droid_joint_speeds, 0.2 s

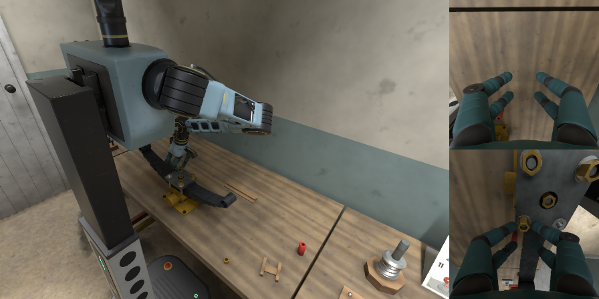R joints 64 15 -111 113 -128 63 102, 239 62 152, -3 24 -97, -99 -12 0, 22, tips 18 -19 131, 19 19 131, -19 19 131, -19 -19 131. L joints 84 82 -120 104 -101 54 24, 366 427 158, 0 -1 -100, 100 -1 0, 36, tips 19 26 131, 19 -26 131, -19 -26 131, -19 25 131. Torso joints 891. Base. Camera -245 -627 740, 64 56 -52, 66 -75 2

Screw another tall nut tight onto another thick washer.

[0.12, -0.06, -0.06, -0.08, 0.31, -0.10, -0.77, 0.80, 0.000, 0.000, 0.000, 0.000, 0.000, 0.000, 0.000, 0.000, 0.000, 0.000, 0.000, 0.000, 0.00, 0.00, 0.00, 0.00, 0.00, 0.00, 0.00, 0.68, 0.000, 0.000, 0.000, 0.000, 0.000, 0.000, 0.000, 0.000, 0.000, 0.000, 0.000, 0.000, 0.000, 0.000, 0.000, 0.00]
